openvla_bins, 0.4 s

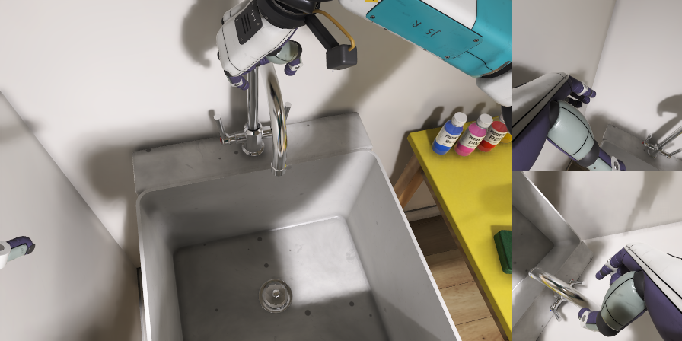R 16 -127 555, 28 13 95, -94 25 25, 27, tips 15 17 122, 15 83 123, 6 35 83, -9 30 75, -18 31 66. L -248 36 368, 47 -20 86, 81 49 -33, 93, tips 15 10 122, 21 -103 119, 4 -105 123, -13 -106 119, -28 -102 98. Camera 1117, 0 -52 -86

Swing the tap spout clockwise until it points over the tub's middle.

122 124 99 128 128 128 71 128 128 128 128 125 128 128 129 129 128 128 128 128 128 128 128 128 128 128 128 128 255 128 128 128 128 128 128 128 128 128 128 128 128 128 128 128
